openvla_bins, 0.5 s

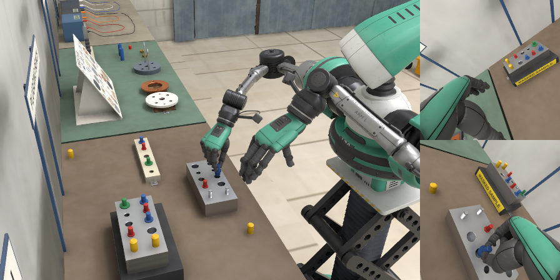R 24 85 1383, -1 86 50, -62 39 -68, 2, tips 15 34 124, 16 57 125, 6 45 63, -10 42 56, -22 41 51. L 129 62 958, 0 86 52, 93 -19 32, 96, tips 15 12 123, 21 -106 124, 4 -106 125, -13 -107 122, -28 -104 102. Base. Camera 880, 0 -86 -52

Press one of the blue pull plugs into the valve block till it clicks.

127 140 135 128 128 127 0 128 129 128 128 128 128 128 128 128 128 128 128 128 128 128 128 128 128 128 128 128 255 128 128 128 128 128 128 128 128 128 128 128 128 128 128 128 128 128 128
